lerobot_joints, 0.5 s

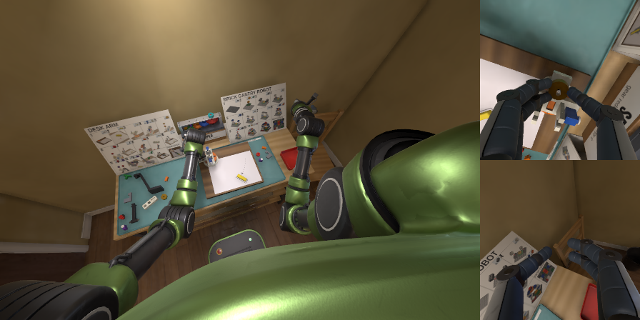R joints 30 3 122 20 -50 98, 566 -532 346, 51 -73 -45, -85 -49 -17, 24, tips 0 -21 146, 12 20 147, -12 20 146. L joints -23 23 76 -23 -70 -143, 626 35 106, -5 1 -100, 97 22 -5, 22, tips 0 19 144, 12 -20 146, -12 -19 146. Torso joints 762. Base. Camera 97 -24 891, 47 -16 -87, -33 -94 0
{"right_j1.pos": 30.4, "right_j2.pos": 2.6, "right_j3.pos": 122.2, "right_j4.pos": 20.3, "right_j5.pos": -50.5, "right_j6.pos": 98.3, "right_grip.pos": 19, "right_thumb_x.pos": 0.0, "right_thumb_y.pos": -20.8, "right_thumb_z.pos": 145.6, "right_index_x.pos": 11.5, "right_index_y.pos": 19.9, "right_index_z.pos": 147.0, "right_middle_x.pos": -11.5, "right_middle_y.pos": 20.2, "right_middle_z.pos": 146.3, "left_j1.pos": -22.8, "left_j2.pos": 23.2, "left_j3.pos": 76.4, "left_j4.pos": -23.1, "left_j5.pos": -69.7, "left_j6.pos": -142.6, "left_grip.pos": 17, "left_thumb_x.pos": 0.0, "left_thumb_y.pos": 19.2, "left_thumb_z.pos": 144.3, "left_index_x.pos": 11.5, "left_index_y.pos": -20.3, "left_index_z.pos": 146.3, "left_middle_x.pos": -11.5, "left_middle_y.pos": -18.5, "left_middle_z.pos": 145.7, "t1.pos": 761.9, "forward.pos": 0.0, "left.pos": 0.0, "turn_left.pos": 0.0}

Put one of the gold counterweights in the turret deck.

{"right_j1.pos": 30.4, "right_j2.pos": 2.6, "right_j3.pos": 122.2, "right_j4.pos": 20.3, "right_j5.pos": -50.4, "right_j6.pos": 98.3, "right_grip.pos": 19, "right_thumb_x.pos": 0.0, "right_thumb_y.pos": -20.7, "right_thumb_z.pos": 145.7, "right_index_x.pos": 11.5, "right_index_y.pos": 19.8, "right_index_z.pos": 147.0, "right_middle_x.pos": -11.5, "right_middle_y.pos": 19.9, "right_middle_z.pos": 147.1, "left_j1.pos": -22.7, "left_j2.pos": 23.0, "left_j3.pos": 74.4, "left_j4.pos": -23.4, "left_j5.pos": -67.6, "left_j6.pos": -141.7, "left_grip.pos": 5, "left_thumb_x.pos": 0.0, "left_thumb_y.pos": 6.9, "left_thumb_z.pos": 140.1, "left_index_x.pos": 11.5, "left_index_y.pos": -5.5, "left_index_z.pos": 141.3, "left_middle_x.pos": -11.5, "left_middle_y.pos": -8.1, "left_middle_z.pos": 142.1, "t1.pos": 761.9, "forward.pos": 0.0, "left.pos": 0.0, "turn_left.pos": 0.0}
